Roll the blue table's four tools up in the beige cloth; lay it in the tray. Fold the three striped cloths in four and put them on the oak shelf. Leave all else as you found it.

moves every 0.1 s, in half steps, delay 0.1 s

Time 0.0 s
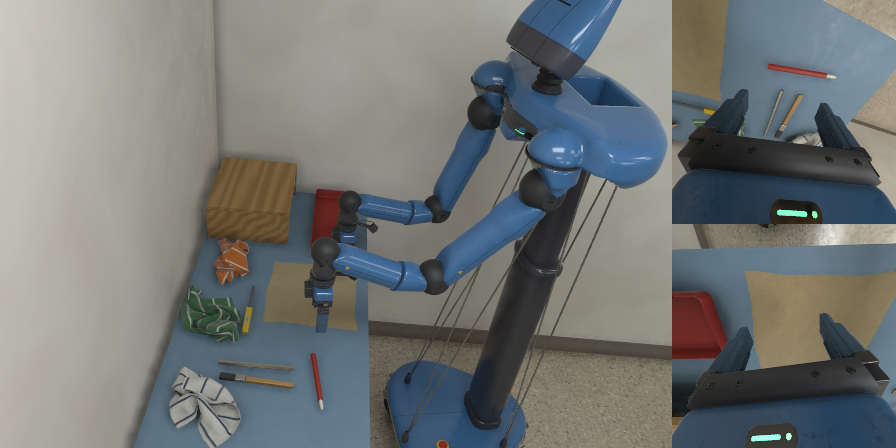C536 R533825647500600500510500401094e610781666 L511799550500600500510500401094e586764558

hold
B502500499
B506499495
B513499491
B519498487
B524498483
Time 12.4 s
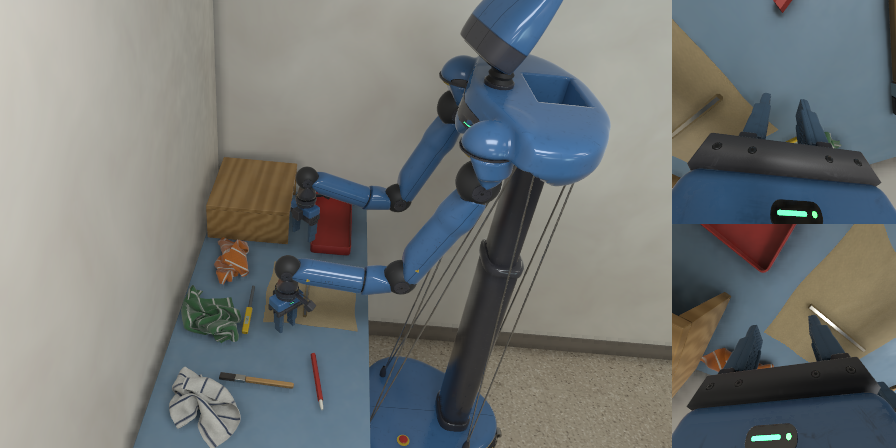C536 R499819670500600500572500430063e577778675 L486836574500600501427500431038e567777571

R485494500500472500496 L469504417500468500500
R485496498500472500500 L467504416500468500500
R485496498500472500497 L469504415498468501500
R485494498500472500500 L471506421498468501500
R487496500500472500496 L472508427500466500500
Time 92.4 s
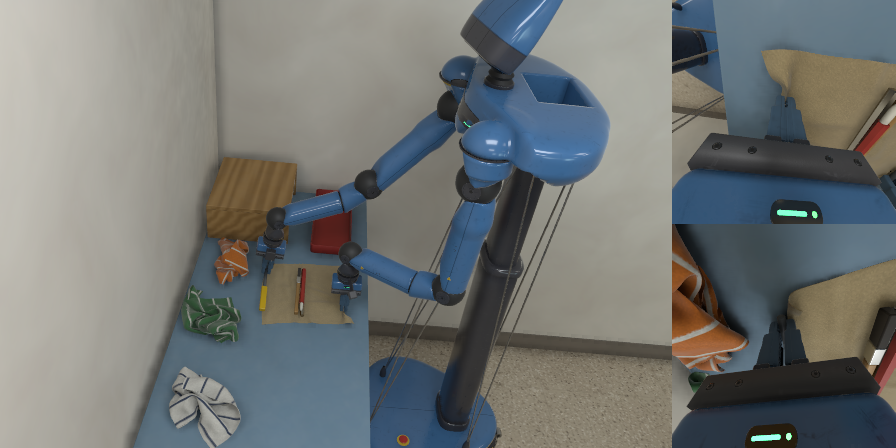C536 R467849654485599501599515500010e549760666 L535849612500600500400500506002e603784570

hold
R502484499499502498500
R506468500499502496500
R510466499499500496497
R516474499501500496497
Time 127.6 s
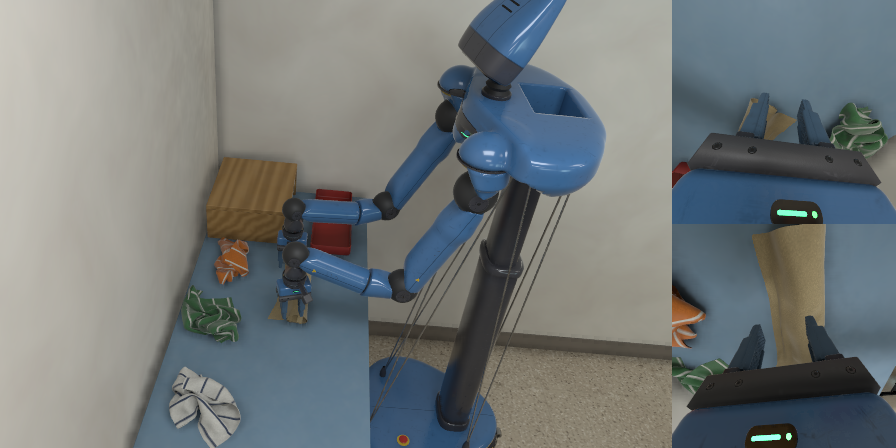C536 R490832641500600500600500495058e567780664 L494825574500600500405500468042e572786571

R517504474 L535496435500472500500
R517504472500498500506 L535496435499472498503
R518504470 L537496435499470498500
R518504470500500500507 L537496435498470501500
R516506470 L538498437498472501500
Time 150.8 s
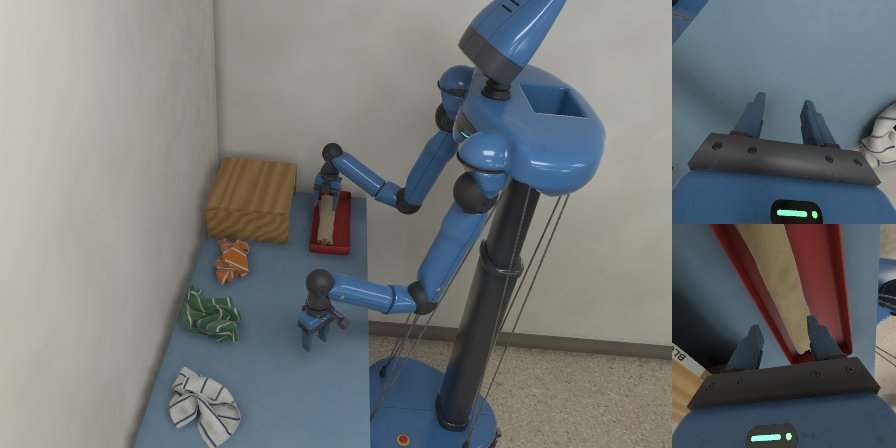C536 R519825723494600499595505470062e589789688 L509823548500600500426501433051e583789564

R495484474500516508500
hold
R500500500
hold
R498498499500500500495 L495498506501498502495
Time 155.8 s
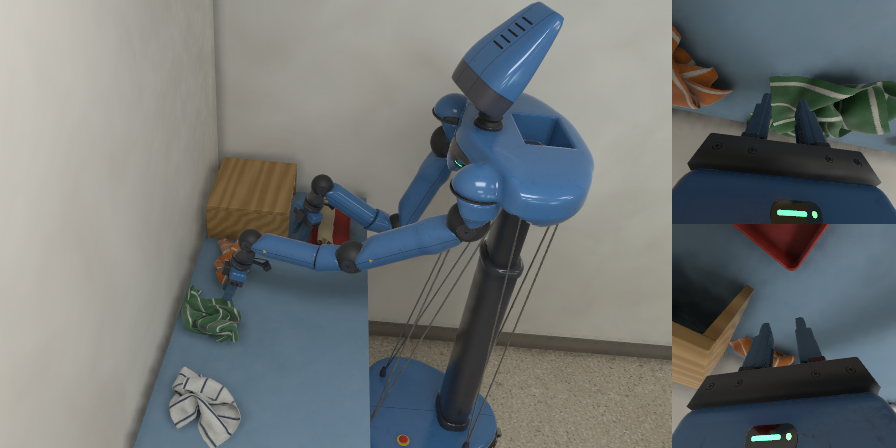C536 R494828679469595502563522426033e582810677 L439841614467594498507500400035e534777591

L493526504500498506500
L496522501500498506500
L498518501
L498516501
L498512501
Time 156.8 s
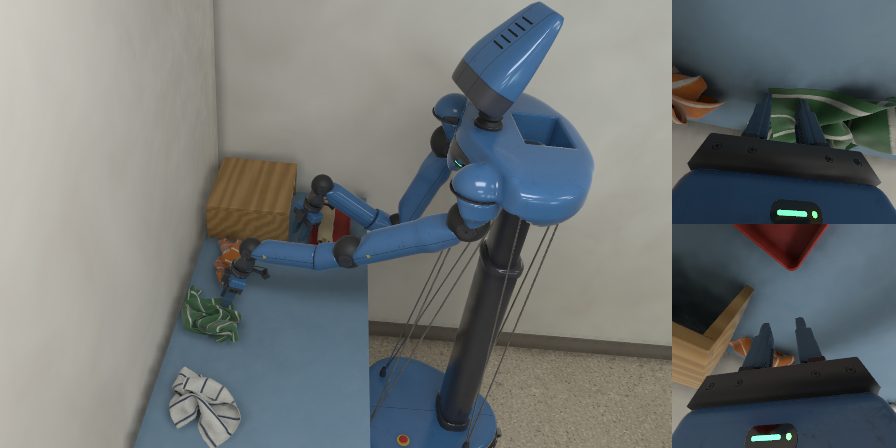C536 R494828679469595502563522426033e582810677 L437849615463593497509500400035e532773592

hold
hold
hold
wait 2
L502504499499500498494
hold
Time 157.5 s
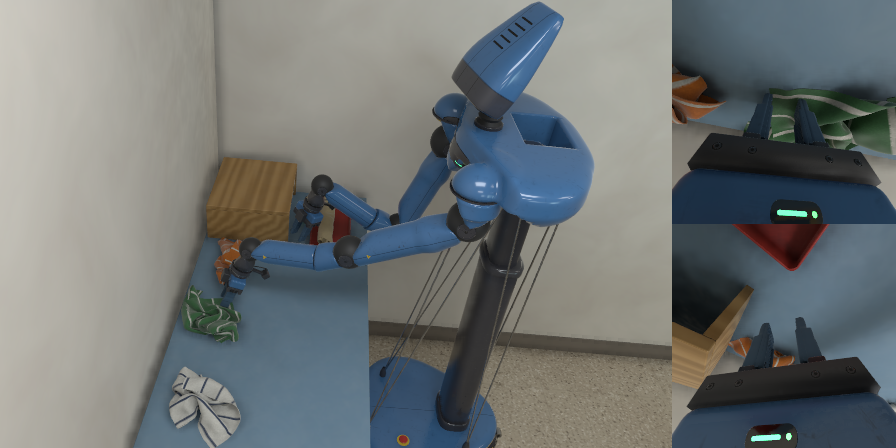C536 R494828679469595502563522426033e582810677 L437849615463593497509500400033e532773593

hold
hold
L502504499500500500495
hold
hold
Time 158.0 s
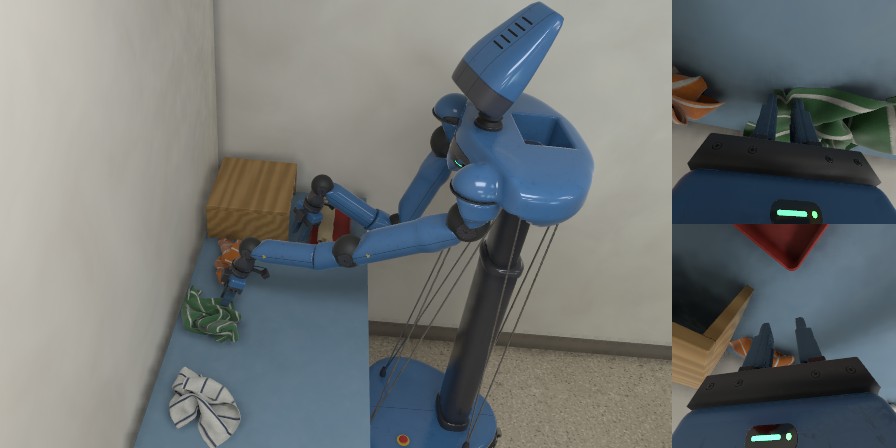C536 R494828679469595502563522426033e582810677 L437849615464593497509500400022e531773593

L501504498500500500494
hold
hold
L502504499499500498494
hold
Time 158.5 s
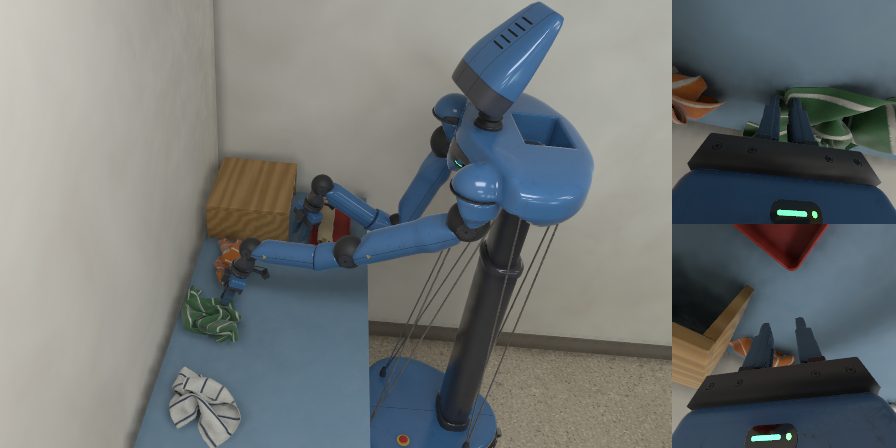C536 R494828679469595502563522426033e582810677 L437849615463593497509500400010e531773593

L500504500500500500500
L502504499500500500497
hold
L502504499500500500503
L502504499500500500497
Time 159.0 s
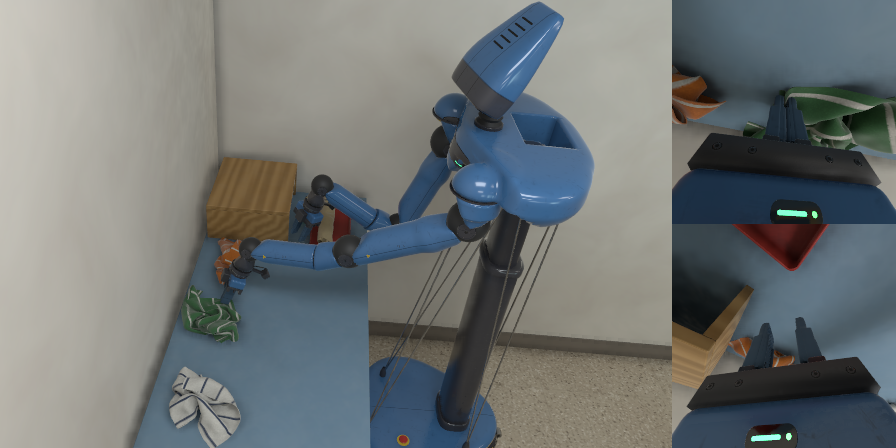C536 R494828679469595502563522426033e582810677 L437849615463593497509500400005e531773593

hold
hold
hold
hold
hold
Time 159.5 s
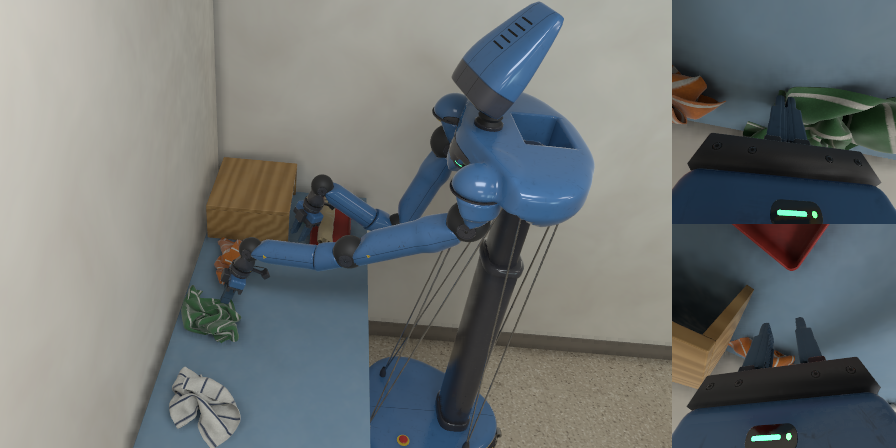C536 R494828679469595502563522426033e582810677 L437849615463593497509500400002e531773593

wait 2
L506484498500502500500
L514462498501504502500
L520452498499504504500
L525452499499506504500
L529450498499508502500
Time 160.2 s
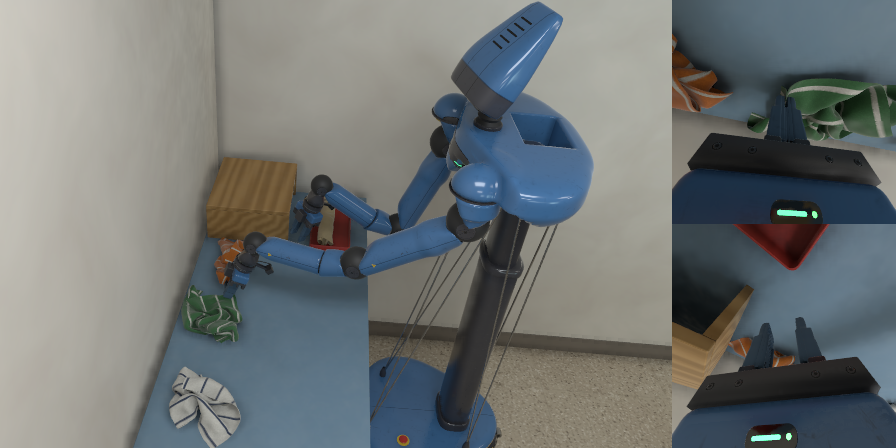C536 R494828679469595502563522426033e582810677 L440841614461592498506500400002e538782591

L532448497499508502500
L538446495497508505500
L544446495497510505500
L550446494497510503500
L554448492497510503500
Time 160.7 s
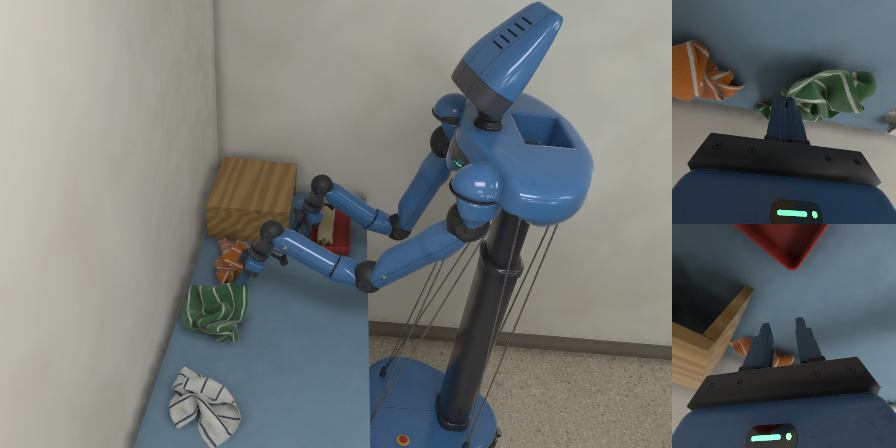C536 R494828679469595502563522426033e582810677 L450826613457590500497499400002e548792588

L556452492499510504500
L558460491499510504500
L558472491497510503500
L558482491497510503500
L558492491495510504500
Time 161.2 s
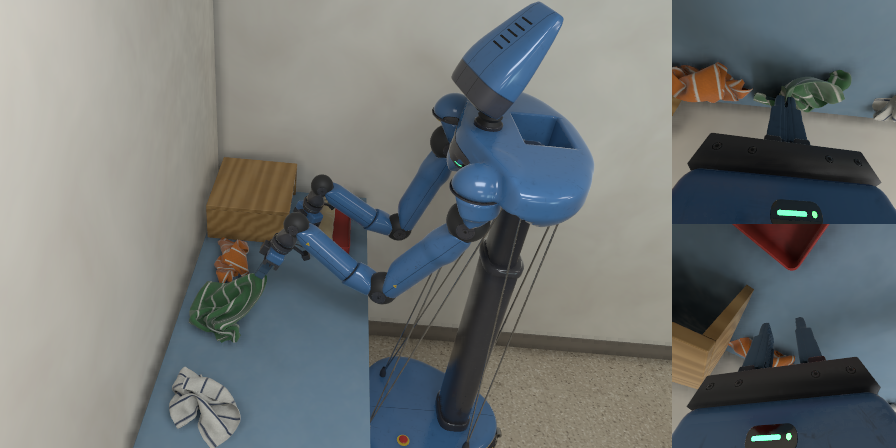C536 R494828679469595502563522426033e582810677 L466815611454589503488497401002e559800585

L560498491494512502500
L560500491492512500500
L562500490492514502500
L564502490492514502500
L564502490492512500500
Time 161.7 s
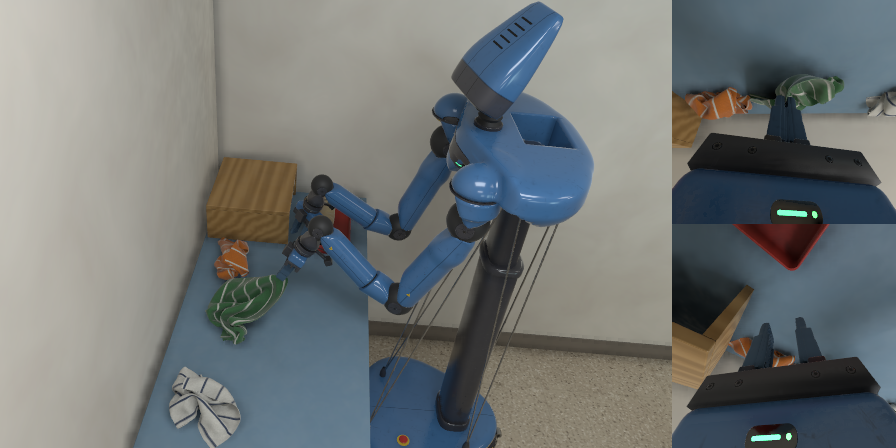C536 R494828679469595502563522426033e582810677 L483815608452588503476490403002e572807582

L566502489494512500500
L567504488494514502500
L567504488492514502500
L569506488492512500500
L571508487492512500500
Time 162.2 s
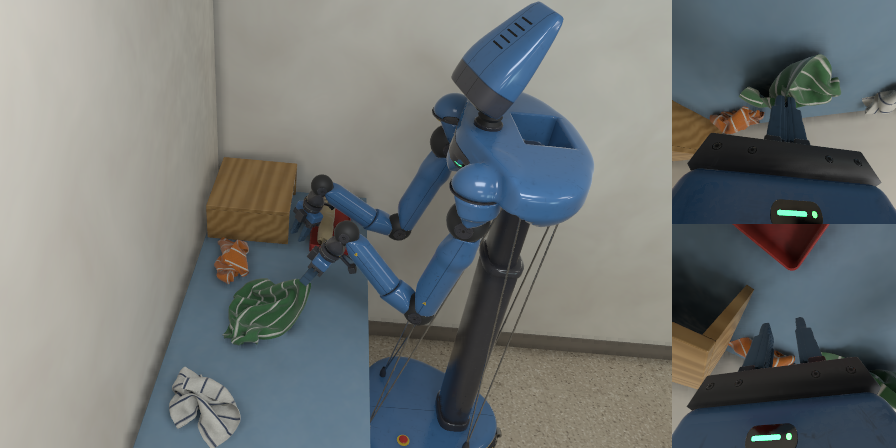C536 R494828679469595502563522426033e582810677 L502816605451587503465483408002e587812577

L567508487494512502500
L541504492496508501500
hold
hold
hold
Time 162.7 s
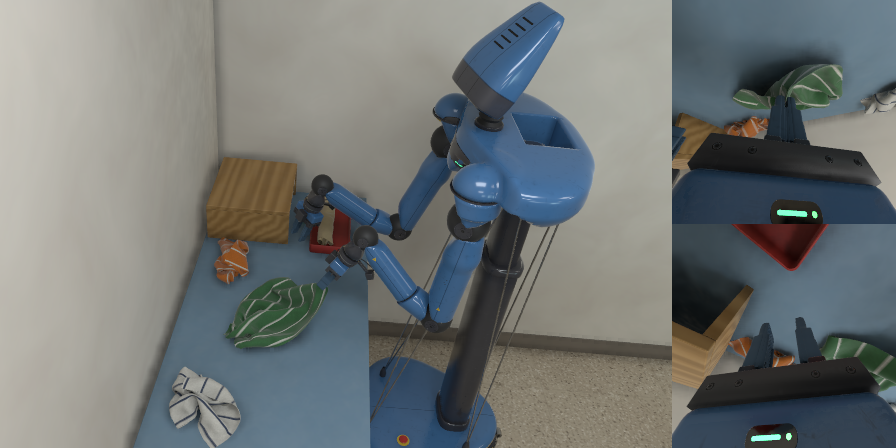C536 R494828679469595502563522426033e582810677 L513817603450587503459479411002e599814571

hold
hold
hold
hold
hold
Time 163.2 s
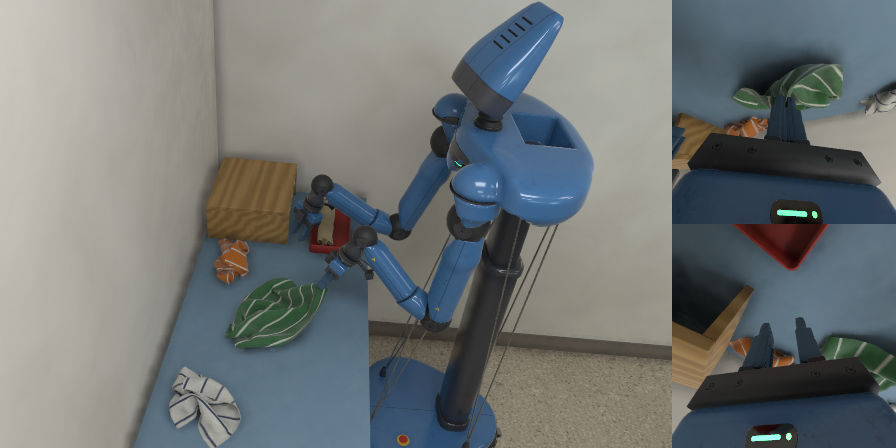C536 R494828679469595502563522426033e582810677 L513817603450587503459479411002e599814572

L495482506495506504500
L492462507492512507500
L490456507490514507500
L490456507490514507500
L490456507490514509500
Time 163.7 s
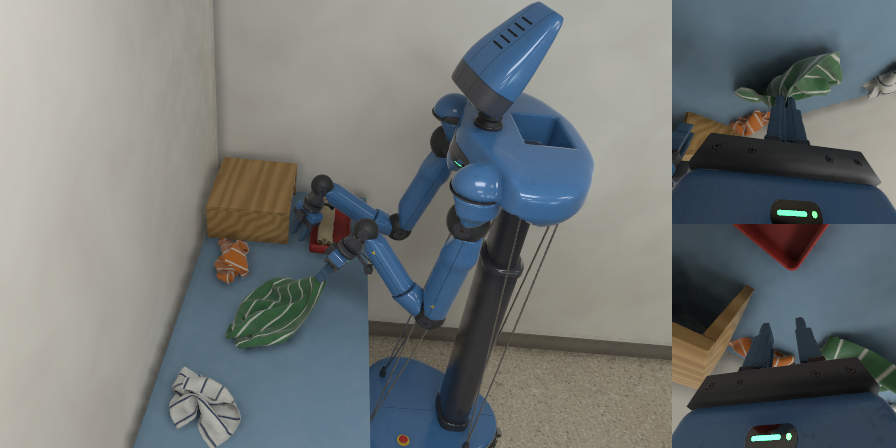C536 R494828679469595502563522426033e582810677 L511809604446584502452471417002e595814574

L488456508490514509500
L488456510490514507500
L490456507490514507500
L490456507490514507500
L490458507490514507500
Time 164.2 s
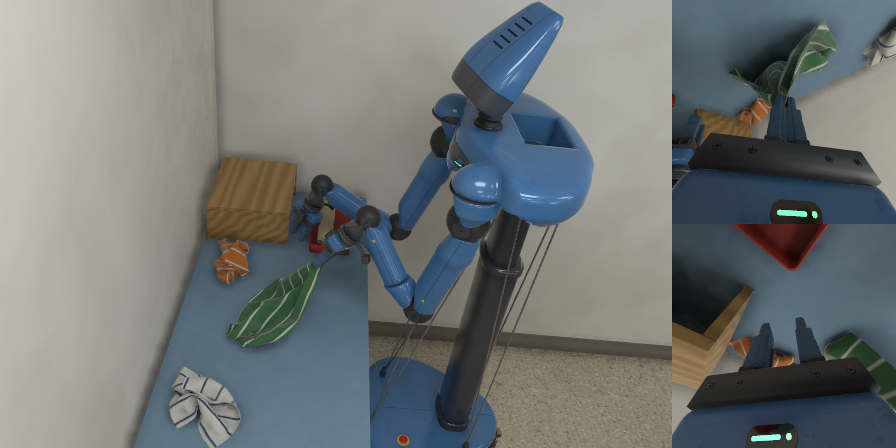C536 R494828679469595502563522426033e582810677 L508797606440580501444460427002e587812579

L488458508490514509500
L488462508490514509500
L493476506493508506500
hold
L500500500
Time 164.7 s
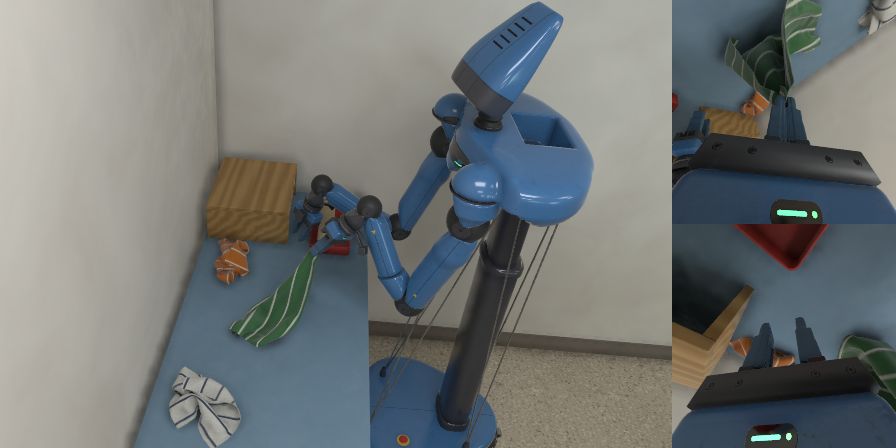C536 R494828679469595502563522426033e582810677 L506788608436576502440451437002e581810583

hold
hold
hold
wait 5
R500498500 L500498500
R501490502e498490501 L500490500e500492500
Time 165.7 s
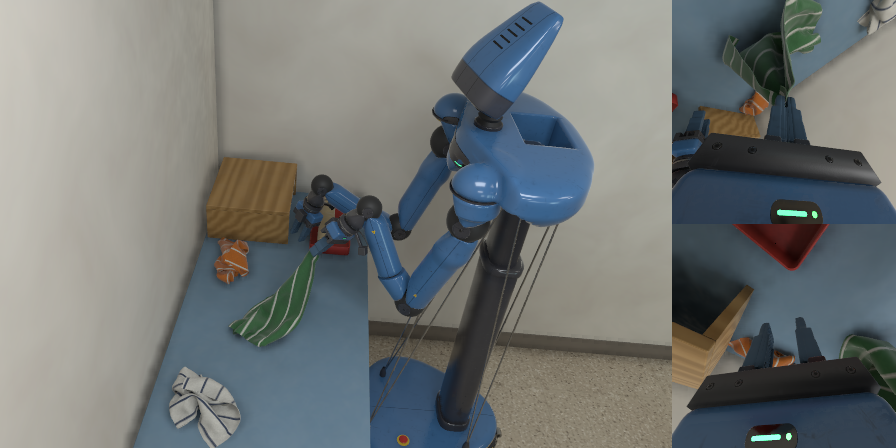C536 R494828679469595502563522426033e582810677 L506789608435576502440451436002e581810583

R501476502e500476500 L500476500e500478500
R500462500e500464500 L500462500e500464500
R502452499e498458501 L502452499e496458501
R502448499e496456499 L502448499e493456504
R500452500e496456501 L500450500e497456503
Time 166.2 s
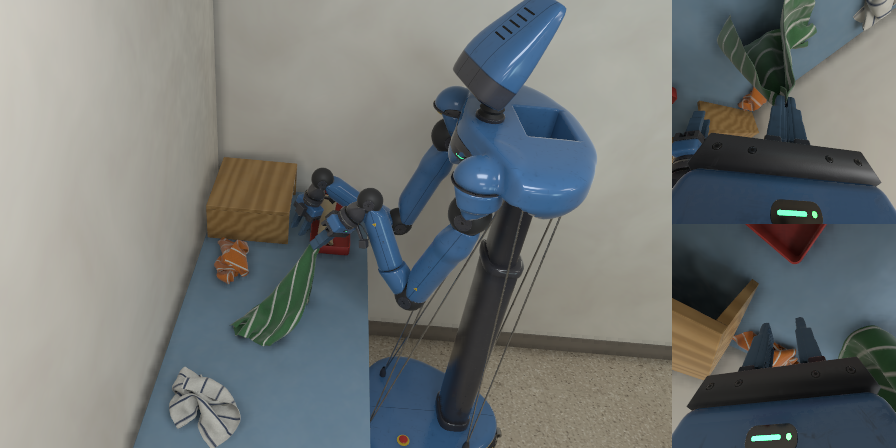C536 R494818679469595502563522426033e582800677 L506779608435576502440451436002e580800584

R500454500e498456501 L500454500e500458500
R500458500e500458500 L500458500e502458499
R500458500e500458500 L502458499e502458499
R502458499e500458500 L502458499e502458499
R502456499e500458500 L500456500e500458500
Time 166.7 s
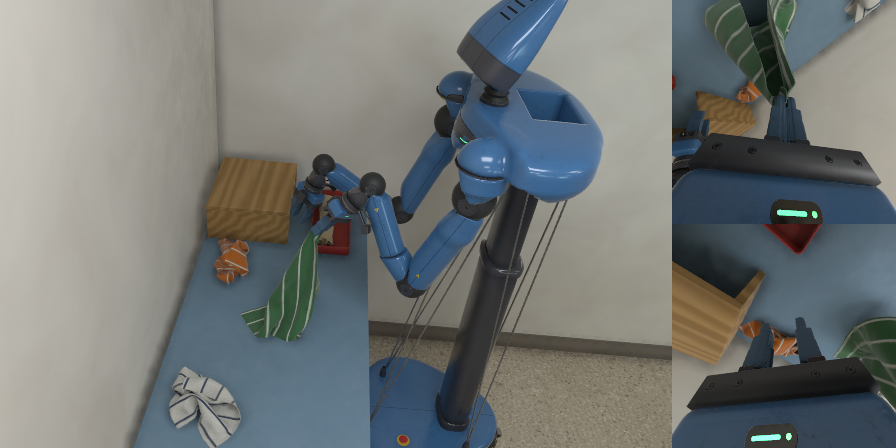C536 R494807679469595502563522426033e582790677 L505768608435576502440451436002e580790584

R500458500e500458500 L500456500e500458500
R500460500e500458500 L500458500e502458499
R500468500e504460501 L500468500e509462495
R500482500e504474501 L500482500e510476493
hold
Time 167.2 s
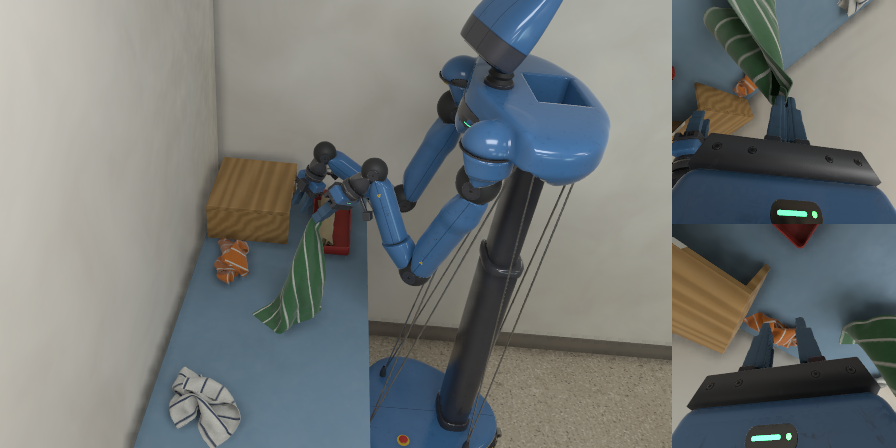C536 R494796679469595502563522426033e582779677 L505757608436576502440451436002e580779584

hold
hold
hold
hold
hold
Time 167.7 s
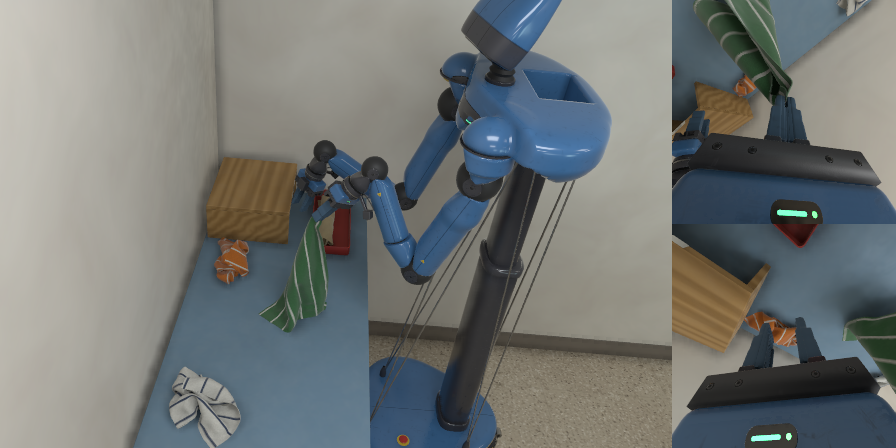C536 R494796679469595502563522426033e582778677 L505756608435576502440451436002e581778583

hold
hold
hold
hold
hold
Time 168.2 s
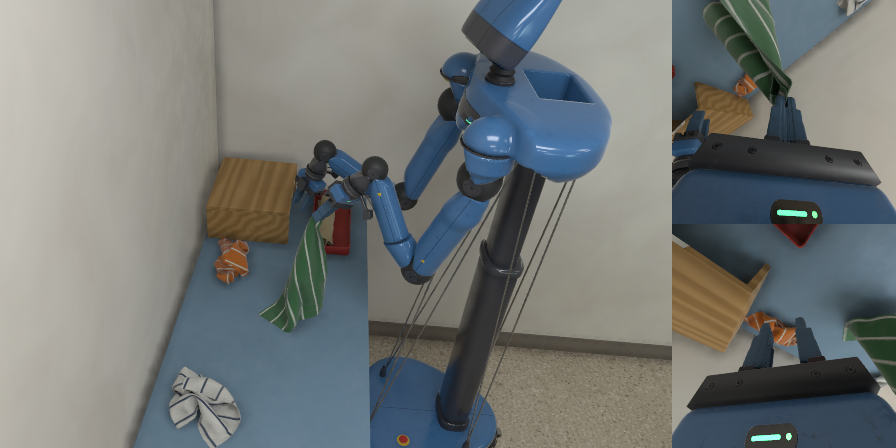C536 R494795679469595502563522426033e582778677 L505756608435576502440451436002e581778583

hold
hold
hold
hold
hold
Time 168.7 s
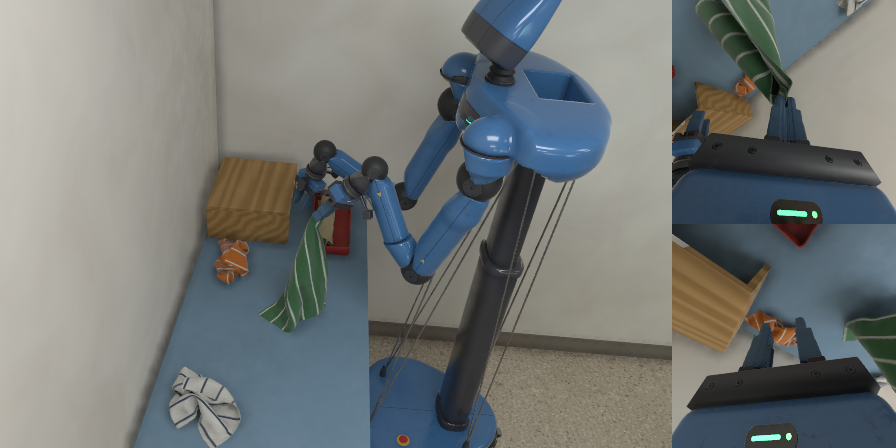C536 R494795679469595502563522426033e582778677 L505756608435576502440451436002e581778583

hold
hold
hold
hold
hold
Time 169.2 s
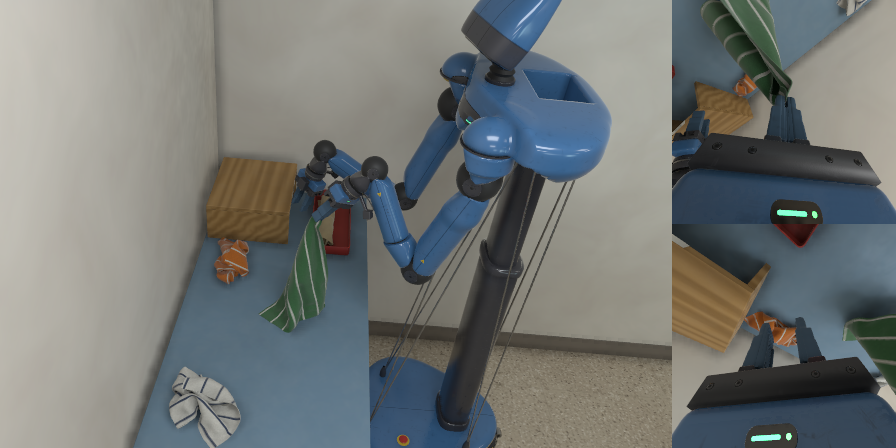C536 R494795679469595502563522426033e582778677 L505756608435576502440451436002e581778583

hold
hold
hold
hold
hold
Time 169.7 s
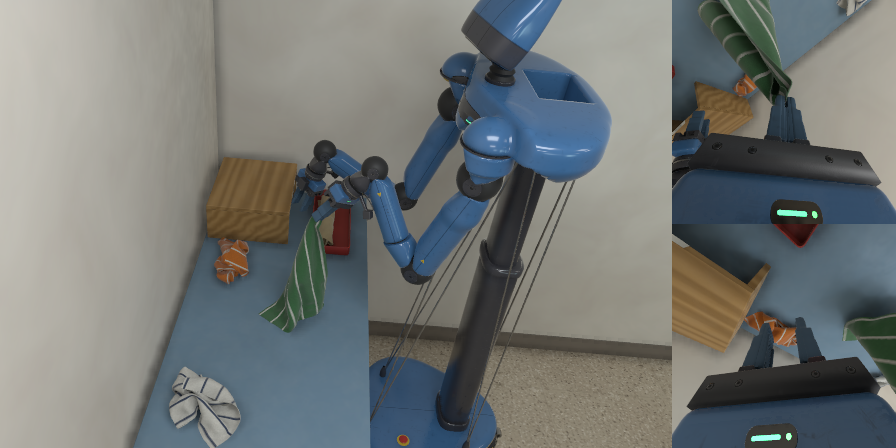C536 R494795679469595502563522426033e582778677 L505756608435576502440451436002e581778583

hold
hold
hold
hold
hold
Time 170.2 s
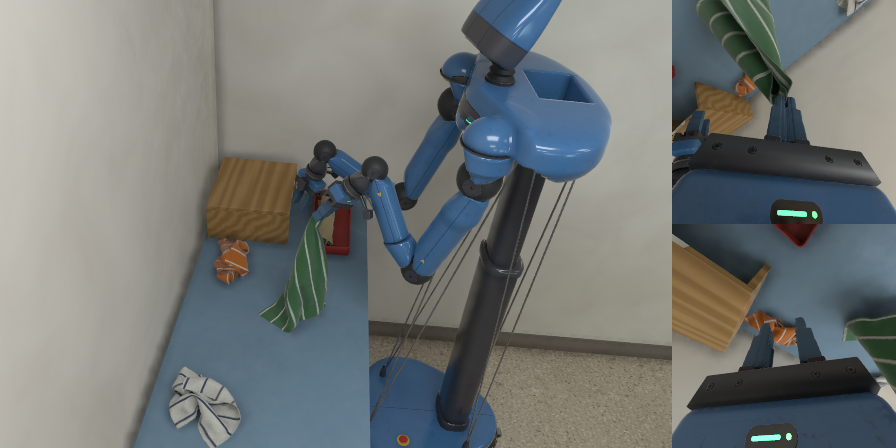C536 R494795679469595502563522426033e582778677 L505756608435576502440451436002e581778583

hold
hold
hold
hold
hold
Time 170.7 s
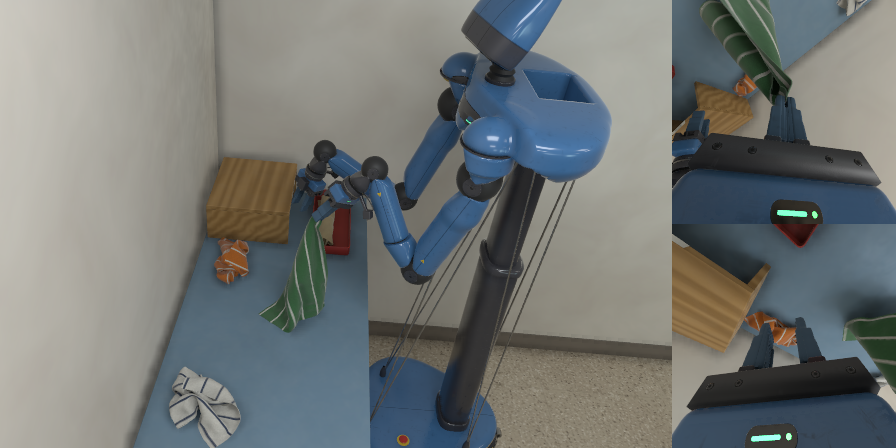C536 R494795679469595502563522426033e582778677 L505756608435576502440451436002e581778583

hold
R508512493499502496500 L490514493
R516524485498504494500 L477528486
R520530482498504494500 L472532483
R519530480498504492500 L470530484
R519528480498502492500 L470532482
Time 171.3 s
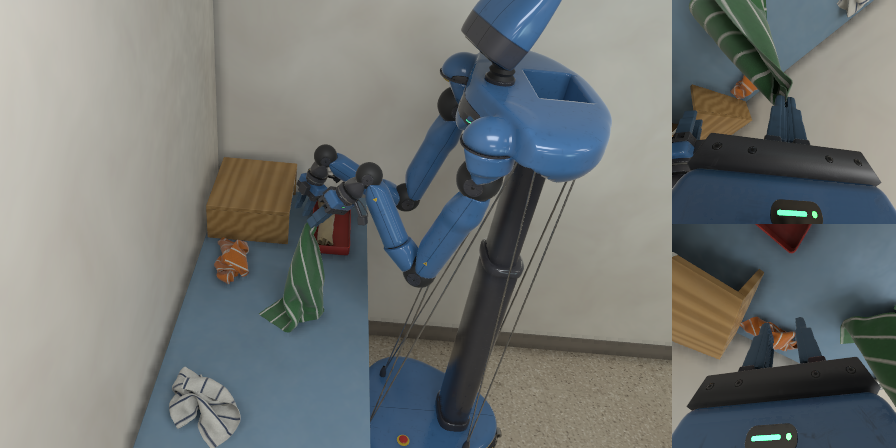C536 R497800677472596501562519424033e585778677 L501761606436577502440451436002e583779581

R518526482498502494500 L470532482
R518526482500504494500 L470532482
R517526480500504494500 L470530482
R517524478498504494500 L469530480499504502500
R517522478498502494500 L469530480497506503500
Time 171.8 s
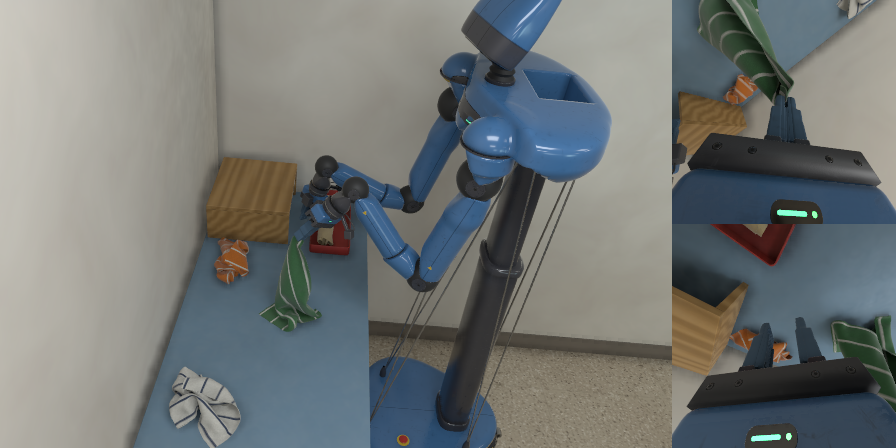C536 R501808671479598501561514422033e588779675 L492770601436577502440451436002e585779577

R517524478498502494500 L467532479495506504500
R517524478499504496500 L467530479495506506500
R515524479499504496500 L467530479495506506500
R515522479499502496497 L467530479495506504500
R514522477499502496500 L464530477495506504500
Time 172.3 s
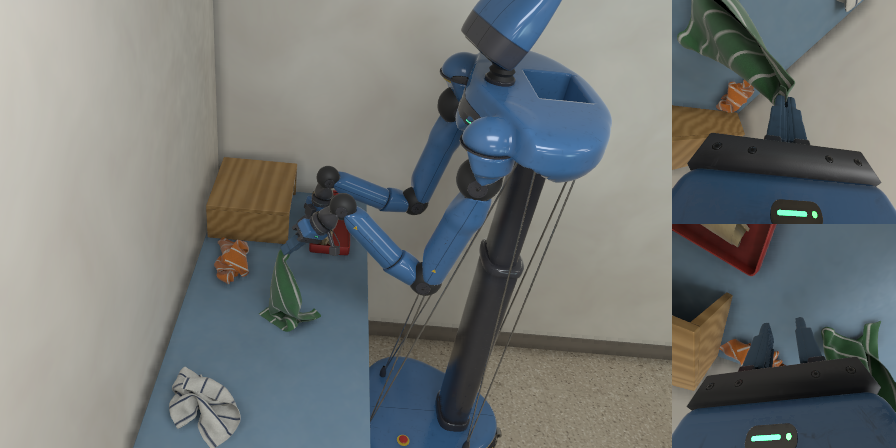C536 R506814665483599501559511420033e591780674 L483779595433574503438447442002e586780574

R514522477498504494500 L464530477495506504500
R514522477498504494500 L464530475495506504500
R515520475499502496500 L464530475497506503500
R515520475499502496500 L464530475497506503500
R514520475499504496500 L464530475495506506500
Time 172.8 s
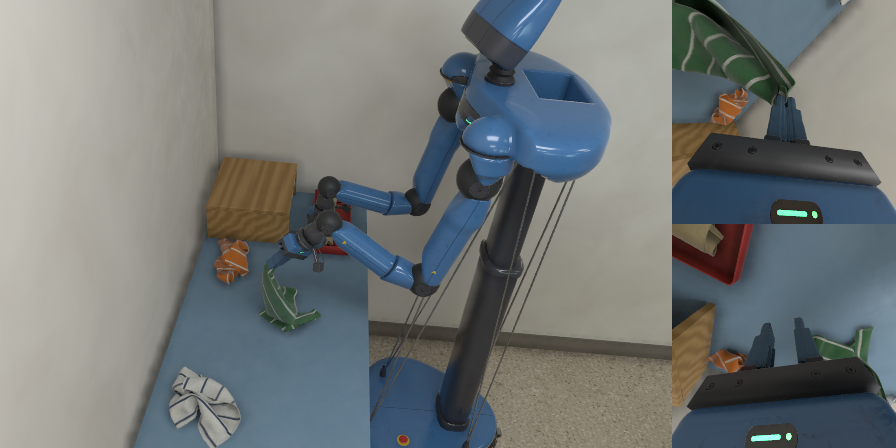C536 R510821659488599500557507418030e594780674 L473788588431573503437443448002e584779573

R512518476499504496500 L461530474495506506500
R512518476499502496500 L464528475495506504500
R508510485 L479516485
R503502495 L494504495
hold
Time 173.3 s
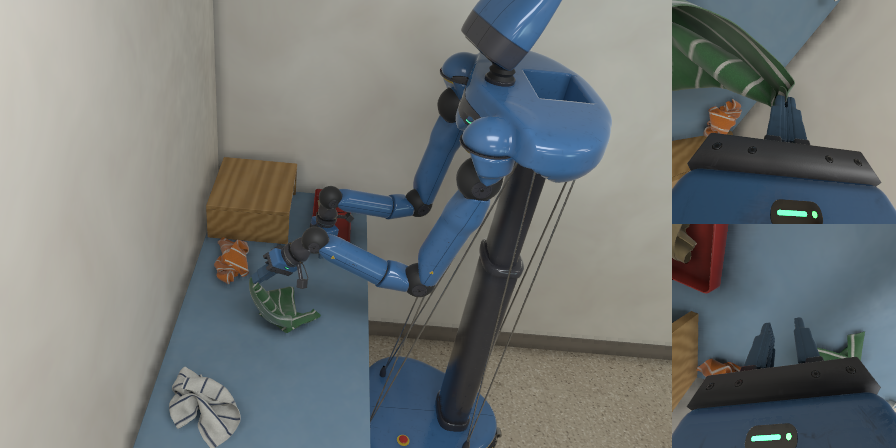C536 R513825653491600500555505417030e595780673 L463796582429570504436439454002e581779572

hold
hold
hold
hold
hold
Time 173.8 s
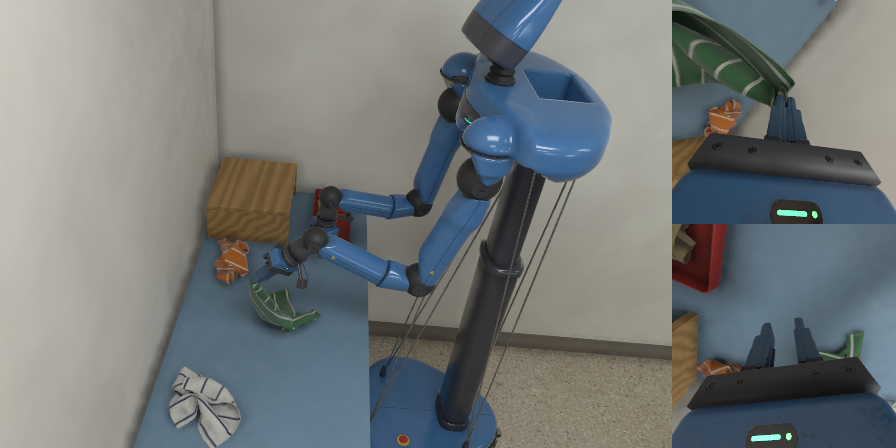C536 R513825653491600500556505417030e595780673 L463795582429570504436439453002e581779572

L500500500
hold
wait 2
R498508457499498496500
R494516416498496494497
R493518406498496494500
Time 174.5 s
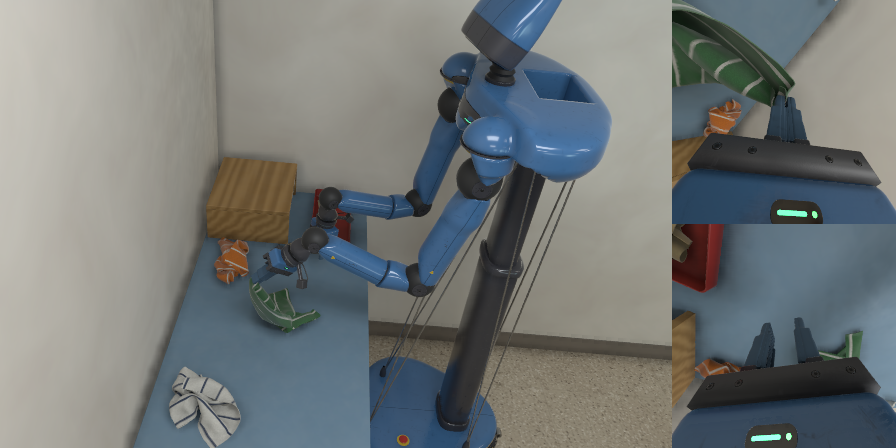C536 R513826649492600499556504417030e593780672 L463795582429570504436439454002e581779572

R494518410496494493500
R496518416496494493500
R496518424496494495500
R497520432494494495500
R497520440494496495500
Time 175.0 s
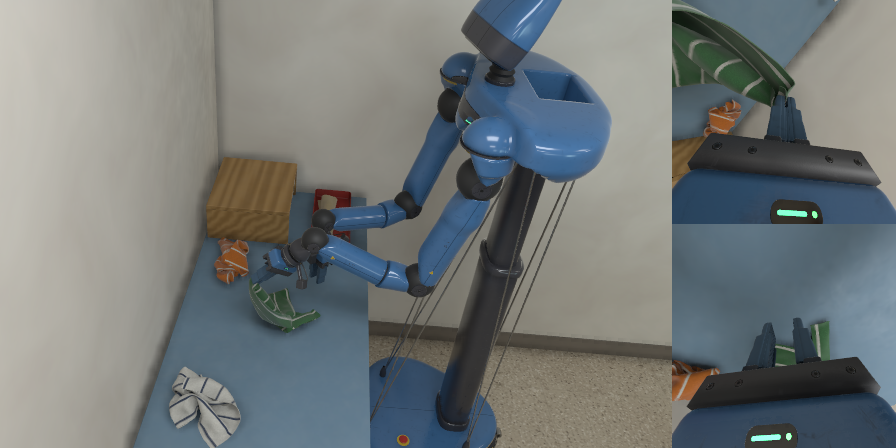C536 R511832625498600497560499420027e583777663 L463796582429570504436439453002e581779572

R497520447496496495500
R499520452496494495500
R500520465496494493497
R500520473496494495500
R499522482
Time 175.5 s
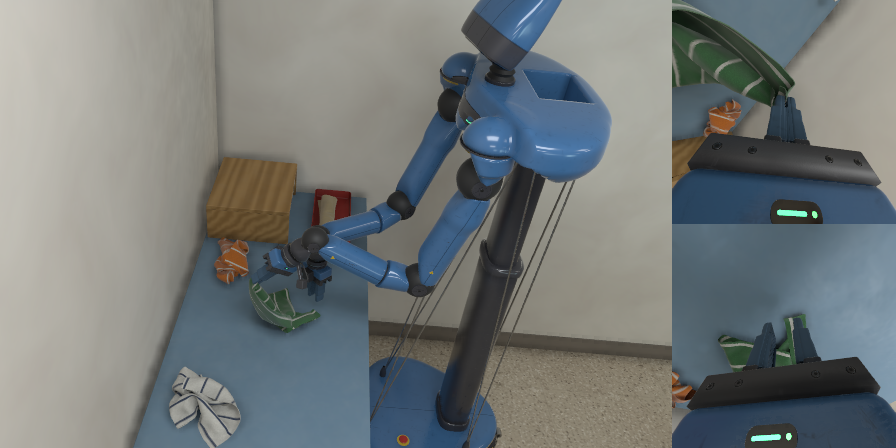C536 R511838611504600494564492424027e576773656 L463796582429570504436439453002e581779572

R500524485
R500524487
R500524492
R500522494
R498518494
